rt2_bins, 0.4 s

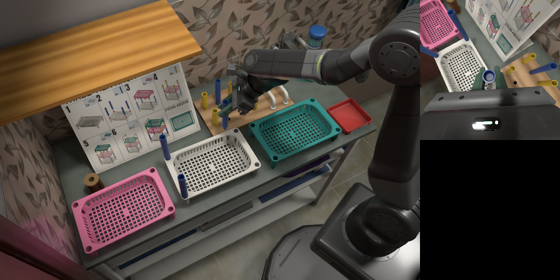R 601 29 203, 48 41 -78, 65 -76 0, 19. Camera 189 515 1000, 38 -40 -83, -74 -67 -2

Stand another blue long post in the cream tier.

0 115 104 118 128 128 128 253
